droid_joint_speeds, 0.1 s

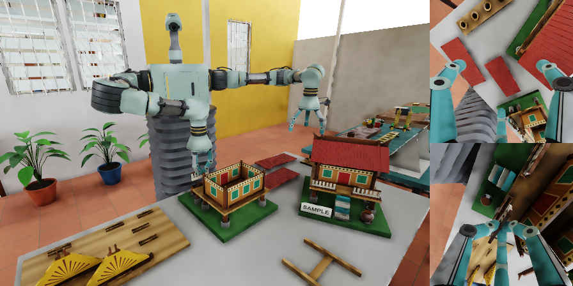R joints 89 19 -105 116 -125 91 -121, 388 -33 157, -1 0 -100, 98 21 -1, 2, tips 0 -12 147, 6 5 145, -6 5 145. L joints 91 80 -87 102 -128 115 -4, 406 499 262, 0 0 -100, 98 21 0, 134, tips 0 75 147, 65 -38 147, -65 -37 147. Torso joints 434. Base. Camera 1090 -295 530, -86 40 -33, 43 90 -2

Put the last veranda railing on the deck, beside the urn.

[-0.07, -0.05, -0.04, -0.06, -0.06, -0.05, 0.03, 1.00, 0.000, 0.000, 0.000, 0.000, 0.000, 0.000, 0.000, 0.000, 0.000, 0.00, 0.00, 0.00, 0.00, 0.00, 0.00, 0.00, 0.06, 0.000, 0.000, 0.000, 0.000, 0.000, 0.000, 0.000, 0.000, 0.000, 0.000, 0.000, 0.000, 0.00]
